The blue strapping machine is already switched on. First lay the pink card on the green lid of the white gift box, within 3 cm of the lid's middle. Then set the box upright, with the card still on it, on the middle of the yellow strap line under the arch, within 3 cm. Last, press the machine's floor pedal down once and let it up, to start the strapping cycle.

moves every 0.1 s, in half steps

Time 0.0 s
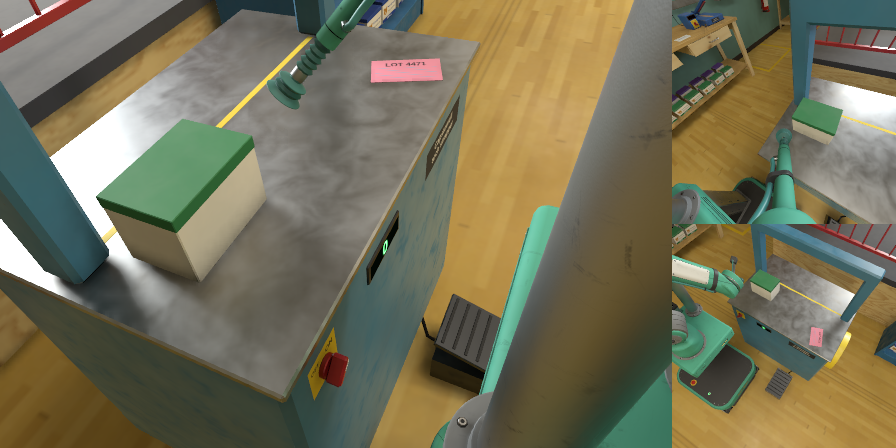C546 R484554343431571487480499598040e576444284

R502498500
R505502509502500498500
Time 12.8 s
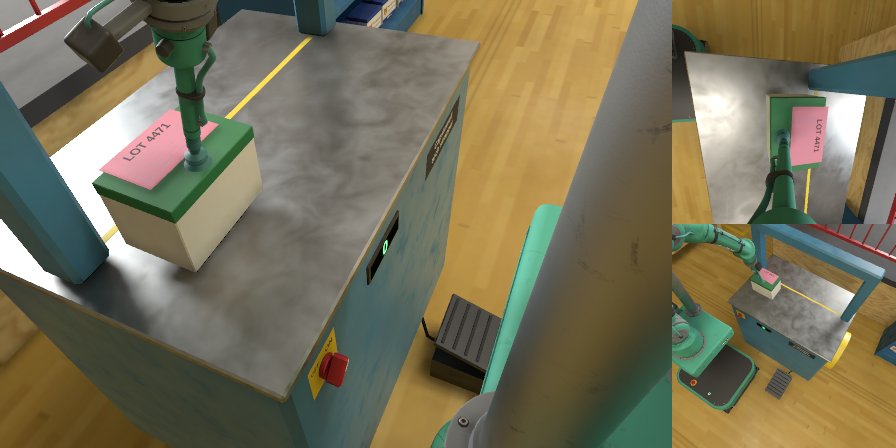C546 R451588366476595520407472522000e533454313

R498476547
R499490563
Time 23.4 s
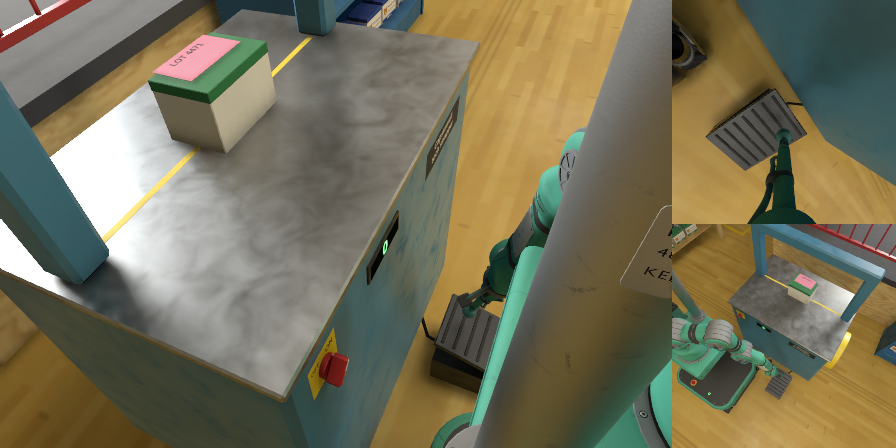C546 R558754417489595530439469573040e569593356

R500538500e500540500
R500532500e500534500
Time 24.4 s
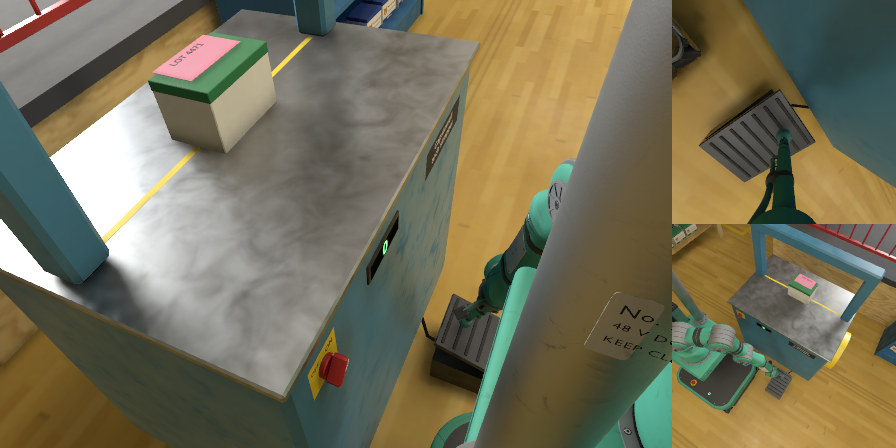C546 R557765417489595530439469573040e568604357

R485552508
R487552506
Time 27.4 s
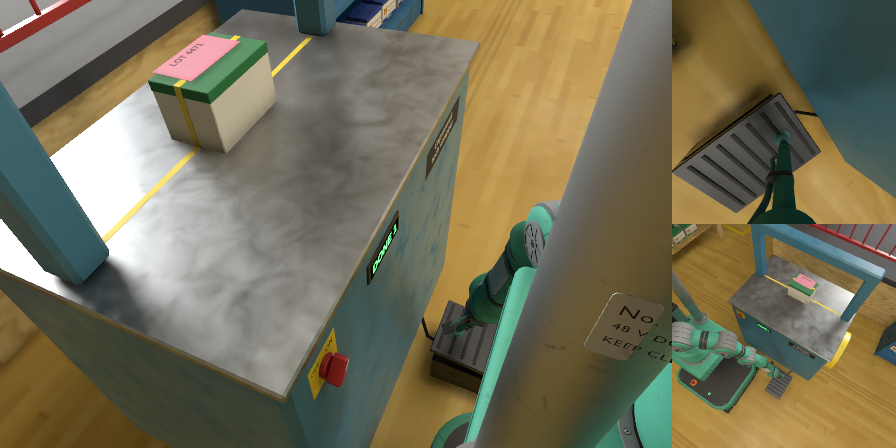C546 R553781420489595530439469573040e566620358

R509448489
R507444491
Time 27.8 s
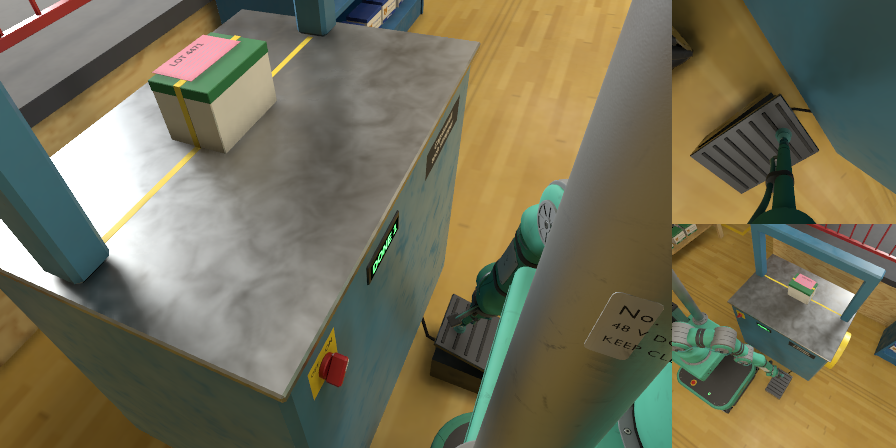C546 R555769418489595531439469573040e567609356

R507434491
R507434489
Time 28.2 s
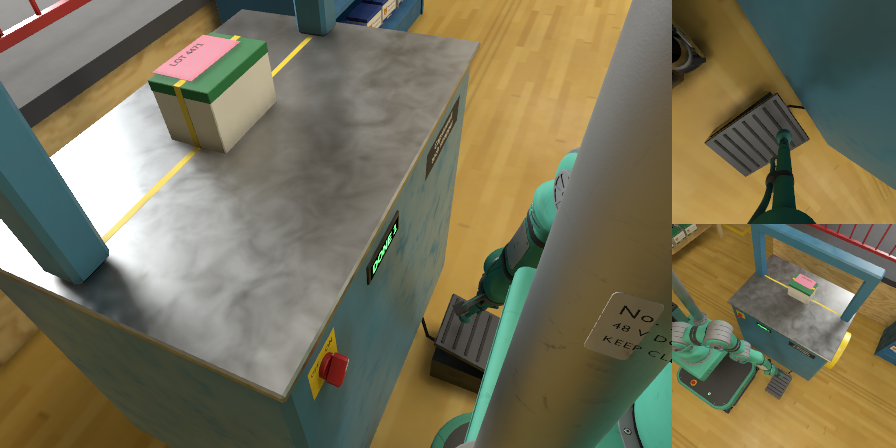C546 R556755416489594531439469573040e568595353

R503458492
R501474496
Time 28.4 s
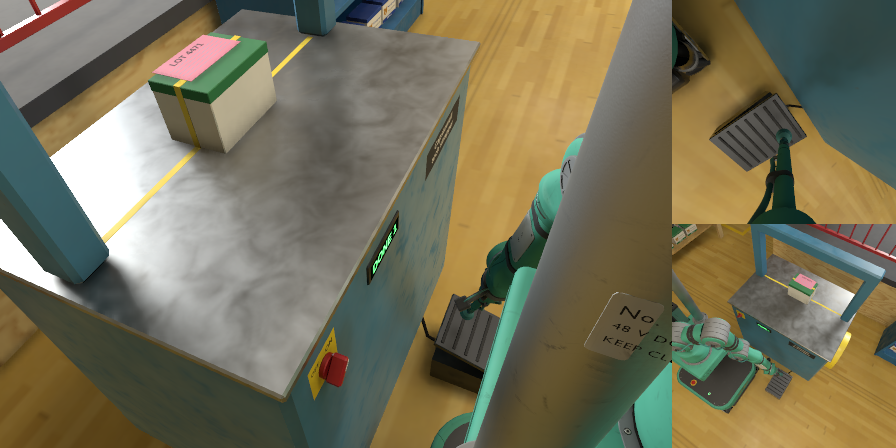C546 R556750415489594531439469573040e568590352

hold
hold
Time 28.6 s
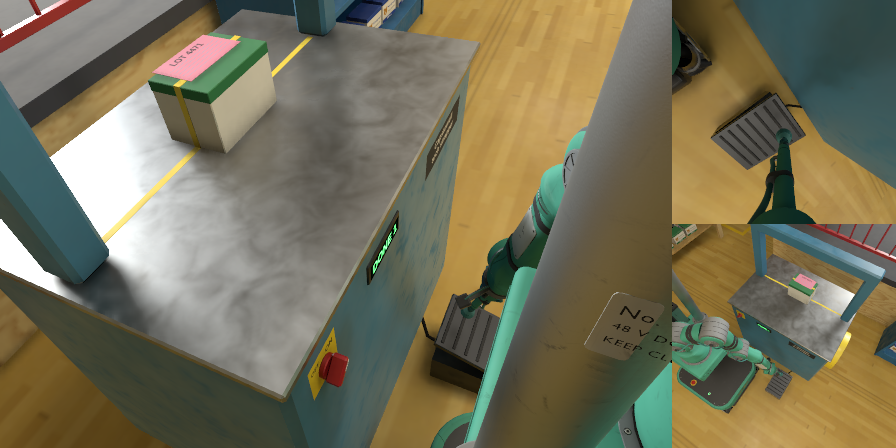C546 R556749414489595531439469573040e568589353

hold
hold
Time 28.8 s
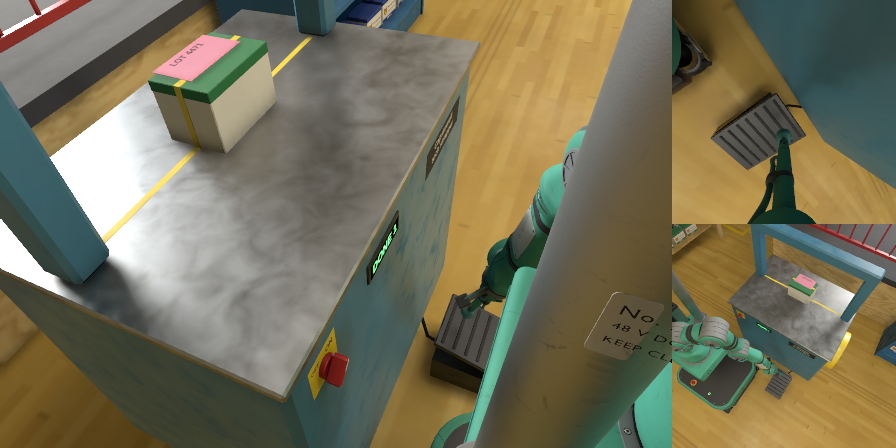C546 R556749415489595530439469573040e568589353

hold
hold
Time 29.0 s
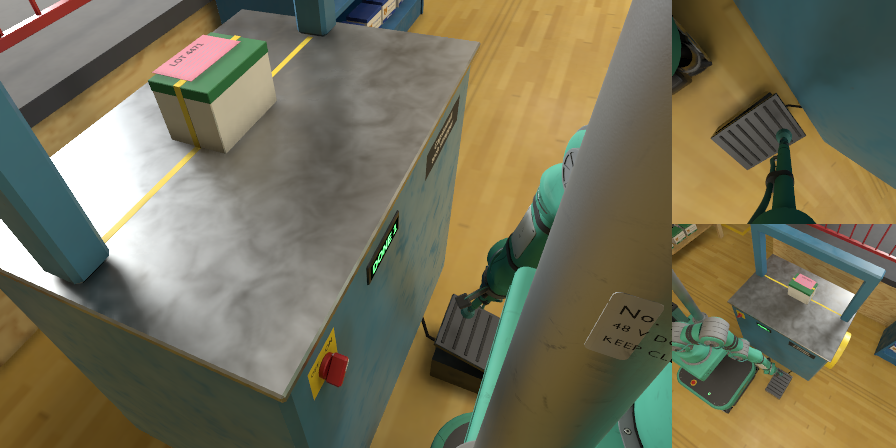C546 R556749415489595530439469573040e568589353

hold
hold
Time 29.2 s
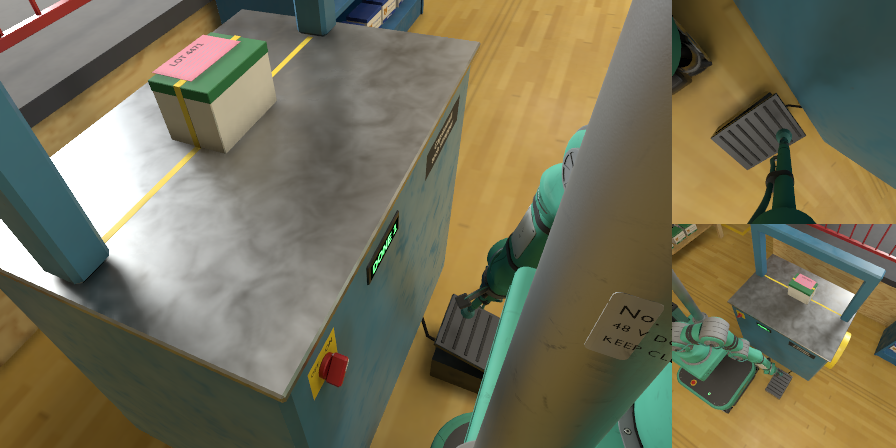C546 R556749415489595530439469573040e568589353

hold
hold
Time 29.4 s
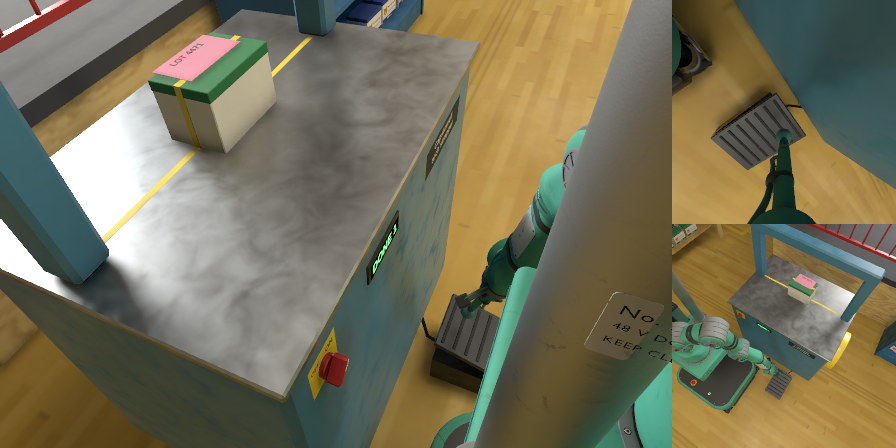C546 R556749415489595530439469573040e568589353

done
